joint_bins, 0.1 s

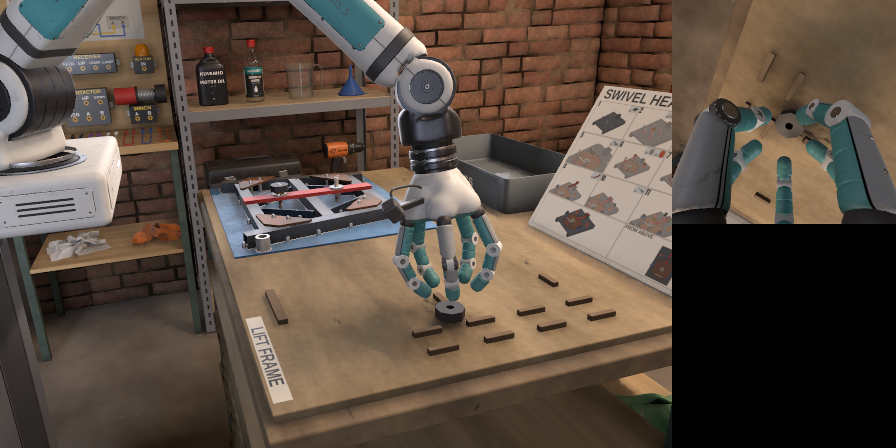R joints 29 40 93 -12 39 -87, 588 -329 70, 7 -19 -98, 39 91 -15, 53, tips 0 -35 147, 33 -11 146, 20 28 146, -20 28 146, -32 -10 146. Torso joints 694. Base. Camera 256 -935 394, 27 91 -33, 95 -30 -4

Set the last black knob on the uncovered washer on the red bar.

128 129 127 128 128 127 85 128 128 128 128 128 128 128 128 128 128 128 128 128 128 128 128 128 128 128
